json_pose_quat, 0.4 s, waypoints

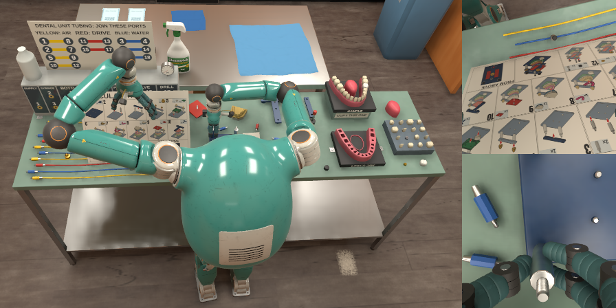R 368 25 49, 0 0 -100, -99 13 0, 7, tips 0 -13 145, 12 11 146, -12 11 146. L 290 328 306, -1 0 -100, 35 94 0, 126, tips 0 75 145, 12 -74 147, -12 -74 147. Base. Camera -715 210 1387, 57 -15 -81, -17 -98 6
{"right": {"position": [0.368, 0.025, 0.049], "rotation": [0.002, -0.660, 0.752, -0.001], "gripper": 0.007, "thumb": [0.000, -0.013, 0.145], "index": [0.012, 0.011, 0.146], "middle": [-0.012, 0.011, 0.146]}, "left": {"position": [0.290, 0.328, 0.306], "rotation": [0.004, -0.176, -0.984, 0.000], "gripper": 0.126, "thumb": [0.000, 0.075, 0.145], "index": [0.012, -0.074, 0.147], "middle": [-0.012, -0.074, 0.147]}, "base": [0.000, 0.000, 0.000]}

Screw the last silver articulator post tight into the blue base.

{"right": {"position": [0.367, 0.022, 0.049], "rotation": [0.001, -0.275, 0.961, -0.002], "gripper": 0.000, "thumb": [0.000, -0.001, 0.139], "index": [0.012, 0.002, 0.142], "middle": [-0.012, 0.002, 0.142]}, "left": {"position": [0.290, 0.327, 0.306]}}
